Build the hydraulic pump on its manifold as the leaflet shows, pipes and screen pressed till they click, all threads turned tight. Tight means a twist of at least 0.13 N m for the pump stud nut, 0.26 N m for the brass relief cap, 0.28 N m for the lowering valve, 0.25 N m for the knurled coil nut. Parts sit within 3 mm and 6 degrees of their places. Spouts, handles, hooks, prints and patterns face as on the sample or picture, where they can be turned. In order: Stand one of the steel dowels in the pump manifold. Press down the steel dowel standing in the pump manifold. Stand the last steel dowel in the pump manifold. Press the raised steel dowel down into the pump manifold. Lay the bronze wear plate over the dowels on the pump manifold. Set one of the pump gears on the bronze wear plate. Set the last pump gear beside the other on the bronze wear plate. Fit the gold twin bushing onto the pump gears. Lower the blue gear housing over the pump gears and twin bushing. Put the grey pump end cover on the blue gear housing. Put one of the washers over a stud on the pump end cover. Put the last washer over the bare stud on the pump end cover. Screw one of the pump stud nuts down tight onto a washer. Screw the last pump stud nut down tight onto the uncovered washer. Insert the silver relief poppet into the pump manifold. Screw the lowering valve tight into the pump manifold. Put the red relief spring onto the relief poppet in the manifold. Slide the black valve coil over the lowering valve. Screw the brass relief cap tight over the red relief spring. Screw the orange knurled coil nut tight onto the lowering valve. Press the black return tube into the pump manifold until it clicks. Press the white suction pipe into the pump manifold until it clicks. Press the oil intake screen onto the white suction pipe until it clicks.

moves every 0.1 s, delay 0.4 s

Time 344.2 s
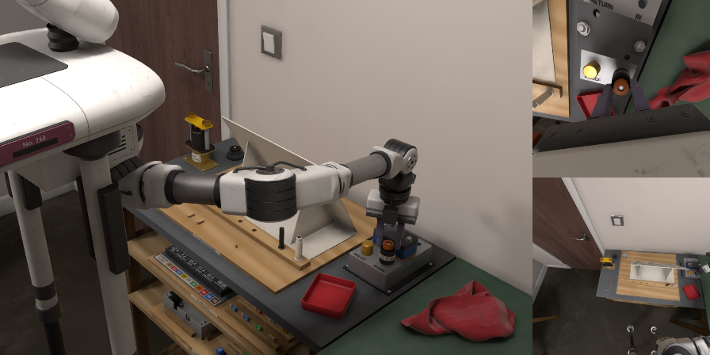C530 R567728566500600500599500485031e497659509

R500500500500445500500
R500500500500445500500
R500500500500445500500
R500500500500445500500
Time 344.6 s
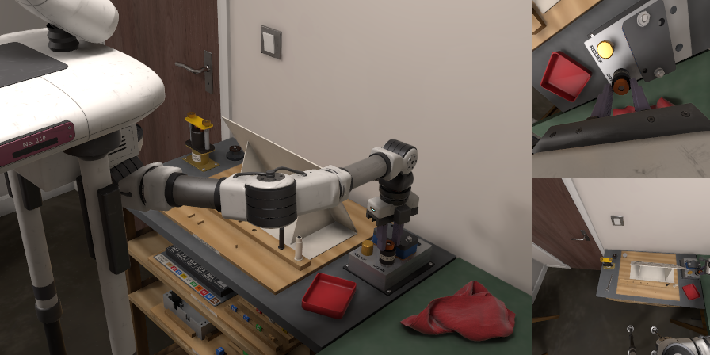C530 R567728566500600500577500563031e498661508

R500500500500447500500
R501500500500458500500
R500500500500471500469
R500500500500485500500
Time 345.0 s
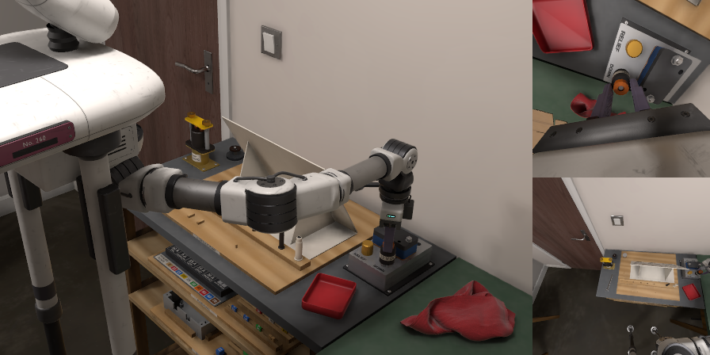C530 R567728566500600500505500600031e498663508

R500500500500495500500
hold
hold
hold
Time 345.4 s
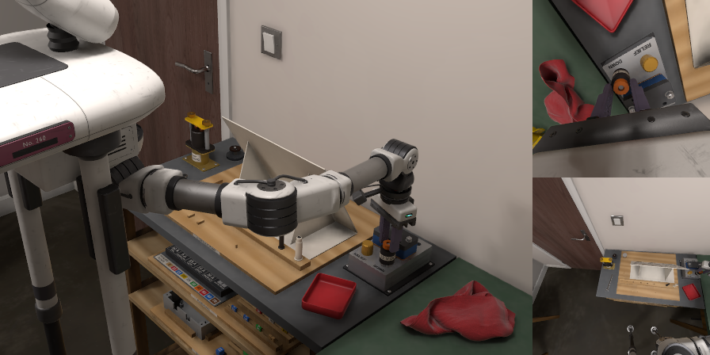C530 R567728566500600500451500587031e498664508

hold
hold
R500500500500510500500
R500500500500523500500
